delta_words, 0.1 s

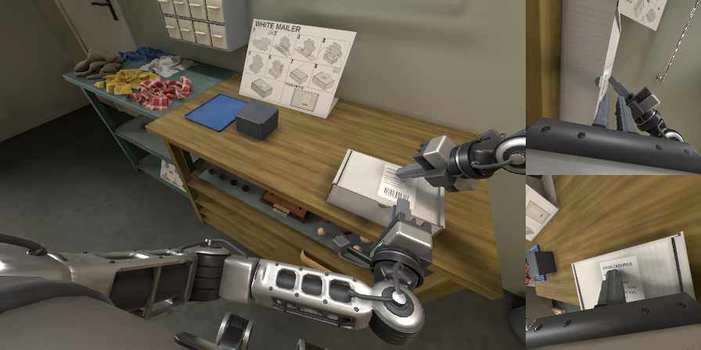R 343 363 334, -24 81 53, 75 50 -43, 0. L 279 350 225, 50 10 86, 5 -99 9, 12. Base. Head 17 48. Camera 454, 0 74 67, 100 0 0

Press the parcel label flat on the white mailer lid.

R right 1 down 3 tipaway 0 open 1 L left 4 up 1 near 6 tipaway 0 B500500500
